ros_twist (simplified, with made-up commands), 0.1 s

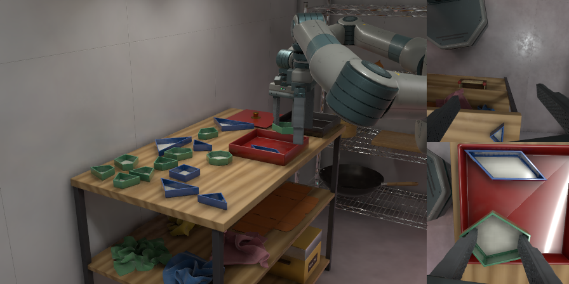R 581 -253 98, 1 1 -100, 94 -34 0, 67. L 419 319 268, 0 0 -100, 0 100 0, 128. Base. Camera 234 1479 637, 33 -89 -33, -94 -34 -1

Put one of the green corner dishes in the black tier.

right_twist: {linear: {x: -0.077, y: -0.220, z: 0.004}, angular: {x: 0.00, y: 0.01, z: -0.69}}
right_gripper: {position: 0.075}
left_twist: {linear: {x: 0.000, y: 0.000, z: 0.000}, angular: {x: 0.00, y: 0.00, z: 0.00}}
left_gripper: {position: 0.128}
cmd_vel: {linear: {x: 0.000, y: 0.000}, angular: {z: 0.00}}
